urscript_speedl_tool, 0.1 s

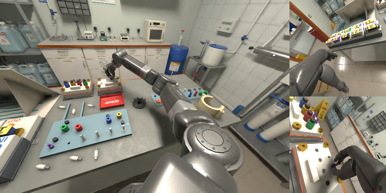R -225 390 651, -2 98 18, -83 -12 55, 19, tips 15 30 125, 24 64 126, 7 64 125, -10 40 64, -22 40 58. L -512 145 -328, 0 100 0, 74 0 -67, 96, tips 15 12 123, 21 -106 124, 4 -106 125, -13 -107 122, -28 -104 102. Base. Head -48 38. Camera 475, 5 66 75, 100 -8 0

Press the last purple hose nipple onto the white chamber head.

speedl(in_tool([-0.004, -0.001, -0.025, 0.00, 0.00, 0.00]), a=5) # right
rq_move(205) # right
set_thumb([0.000, 0.000, 0.000]) # right
set_index([0.000, 0.000, 0.000]) # right
set_middle([0.000, 0.000, 0.000]) # right
set_ring([0.000, 0.000, 0.000]) # right
set_little([0.000, 0.000, 0.000]) # right
speedl(in_tool([0.000, 0.000, 0.000, 0.00, 0.00, 0.00]), a=5) # left
rq_move(0) # left
set_thumb([0.000, 0.000, 0.000]) # left
set_index([0.000, 0.000, 0.000]) # left
set_middle([0.000, 0.000, 0.000]) # left
set_ring([0.000, 0.000, 0.000]) # left
set_little([0.000, 0.000, 0.000]) # left
set_base([0.000, 0.000, 0.00])
set_head([0.00, 0.00])
